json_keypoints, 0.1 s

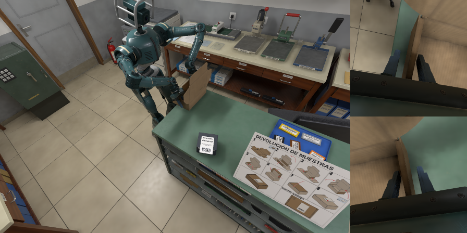R 480 -135 890, 47 -1 -88, -3 -100 0, 36. L 480 113 889, 48 -2 -88, -3 -100 0, 36. Base. Camera 1018 -816 1786, -44 47 -76, 80 59 -10
{"right": {"points": [423.8, -133.5, 996.0, 481.0, -106.8, 890.2, 479.5, -162.8, 890.1]}, "left": {"points": [423.4, 114.8, 994.8, 479.7, 84.8, 889.4, 481.2, 140.8, 889.1]}, "base": [0.0, 0.0, 0.000]}

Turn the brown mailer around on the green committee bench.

{"right": {"points": [424.1, -133.7, 996.4, 481.2, -109.9, 890.5, 479.8, -159.9, 890.4]}, "left": {"points": [423.4, 114.9, 994.8, 479.8, 87.8, 889.4, 481.1, 137.8, 889.1]}, "base": [0.2, 0.0, 0.000]}
